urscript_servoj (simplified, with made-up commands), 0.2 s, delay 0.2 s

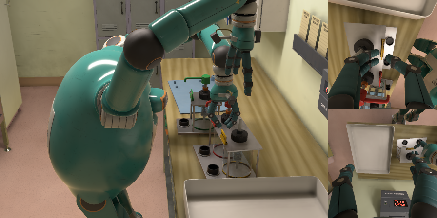R joints 4 139 33 86 139 -107 -67, 342 -352 450, 0 0 -100, 0 100 0, 126, tips 0 -75 146, 12 74 147, -12 74 147. L joints 123 17 -80 83 -72 85 -87, 367 -147 210, 6 0 -100, -100 -3 -6, 13, tips 0 16 145, 12 -14 147, -12 -14 146. Torso joints 471. Base. Camera 1 -1374 868, 12 89 -43, 99 -13 0
right: servoj([0.0691, 2.4225, 0.5726, 1.4986, 2.4312, -1.8739, -1.1671])
right: rq_move(0)
right: set_thumb([0.000, -0.075, 0.146])
right: set_index([0.012, 0.074, 0.147])
right: set_middle([-0.012, 0.074, 0.147])
left: servoj([2.1522, 0.2947, -1.4012, 1.4549, -1.2549, 1.4755, -1.5154])
left: rq_move(229)
left: set_thumb([0.000, 0.016, 0.145])
left: set_index([0.012, -0.014, 0.147])
left: set_middle([-0.012, -0.014, 0.146])
set_torso([0.471])
set_base([0.000, 0.000, 0.0000])

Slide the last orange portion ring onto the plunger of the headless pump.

left: servoj([2.1739, 0.4419, -1.3594, 1.3960, -1.2011, 1.5963, -1.6066])
left: rq_move(192)
left: set_thumb([0.000, 0.025, 0.145])
left: set_index([0.012, -0.023, 0.147])
left: set_middle([-0.012, -0.024, 0.146])
set_base([0.000, 0.000, -0.0001])
